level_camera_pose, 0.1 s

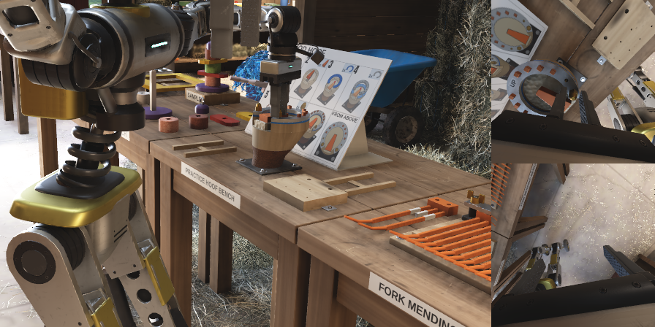R -7 69 674, 0 100 0, -24 0 -97, 110. L 89 303 1415, 0 100 0, -56 0 -83, 24. Base. Camera 452, 1 29 96, 100 -4 0
R498517418500600500476500403110 L522576604500600500444500417024 B500500500

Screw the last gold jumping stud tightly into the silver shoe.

L522576604500600500463500407024
